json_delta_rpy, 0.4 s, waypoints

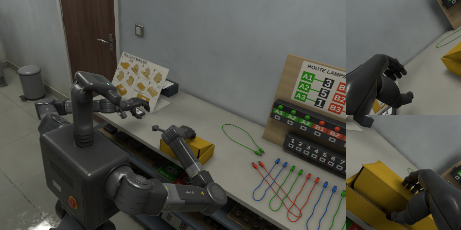R 535 -26 953, 33 7 -94, 92 20 34, 66, tips 16 8 125, 21 89 125, 4 88 125, -13 83 122, -27 84 109. L 518 242 1001, 56 -12 -82, -81 16 -57, 42, tips 15 -19 124, 21 -75 125, 4 -75 125, -12 -76 122, -28 -78 109. Base. Camera -350 -652 1805, 66 52 -54, 66 -75 7

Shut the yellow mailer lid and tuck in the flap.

{"right": {"position": {"x": -8.5, "y": -1.9, "z": -10.0}, "rotation": {"roll": -0.8, "pitch": 4.0, "yaw": 0.0}, "grip": 0.76, "thumb": {"thumb_x": 0.0, "thumb_y": -5.9, "thumb_z": 0.0}, "index": {"index_x": 0.1, "index_y": 5.3, "index_z": -0.1}, "middle": {"middle_x": 0.1, "middle_y": 5.7, "middle_z": 0.1}, "ring": {"ring_x": 0.0, "ring_y": 9.1, "ring_z": 0.0}, "little": {"little_x": -0.1, "little_y": 6.6, "little_z": -0.5}}, "left": {"position": {"x": 0.0, "y": -0.2, "z": 0.1}, "thumb": {"thumb_x": 0.1, "thumb_y": 0.3, "thumb_z": 0.0}, "index": {"index_x": 0.0, "index_y": -0.5, "index_z": 0.2}, "middle": {"middle_x": 0.0, "middle_y": 0.2, "middle_z": -0.1}, "ring": {"ring_x": 0.0, "ring_y": -0.4, "ring_z": 0.0}, "little": {"little_x": 0.4, "little_y": 0.5, "little_z": 0.0}}, "base": {"forward": 0.1, "left": -0.2, "turn_left": 0.0}}
